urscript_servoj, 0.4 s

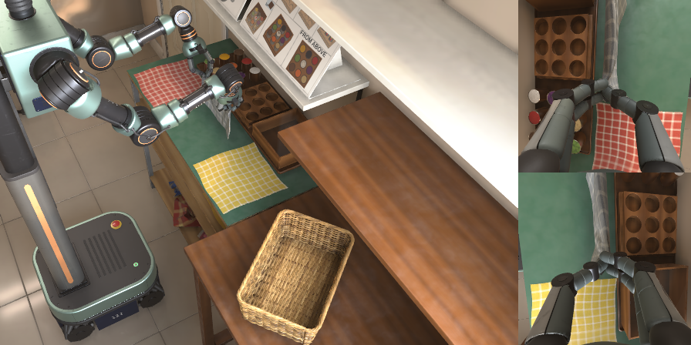R joints 30 -6 76 16 -94 3, 614 -102 155, 19 38 -91, 98 0 20, 0, tips 0 -4 143, 12 1 143, -12 9 146. L joints 31 -6 75 16 -93 3, 619 103 156, 19 -38 -91, -98 0 -20, 0, tips 0 5 143, 12 -3 144, -12 -8 146. Torso joints 800. Base. Camera -53 -1397 1484, 34 56 -76, 87 -50 3
servoj([0.5251, -0.1120, 1.3295, 0.2796, -1.6339, 0.0558]) # right
rq_move(255) # right
set_thumb([0.000, -0.004, 0.143]) # right
set_index([0.012, 0.001, 0.143]) # right
set_middle([-0.012, 0.009, 0.146]) # right
servoj([0.5440, -0.1085, 1.3045, 0.2825, -1.6272, 0.0517]) # left
rq_move(255) # left
set_thumb([0.000, 0.005, 0.143]) # left
set_index([0.012, -0.003, 0.144]) # left
set_middle([-0.012, -0.008, 0.146]) # left
set_torso([0.800])
set_base([0.000, 0.000, 0.0000])

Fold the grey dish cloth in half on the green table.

servoj([0.5814, -0.1063, 1.2675, 0.2869, -1.6255, 0.0585]) # right
set_thumb([0.000, 0.006, 0.138]) # right
set_index([0.012, -0.002, 0.142]) # right
set_middle([-0.012, -0.003, 0.141]) # right
servoj([0.5994, -0.1030, 1.2406, 0.2896, -1.6166, 0.0534]) # left
set_thumb([0.000, -0.003, 0.138]) # left
set_index([0.012, 0.002, 0.142]) # left
set_middle([-0.012, 0.002, 0.141]) # left
set_base([0.000, 0.000, -0.0001])
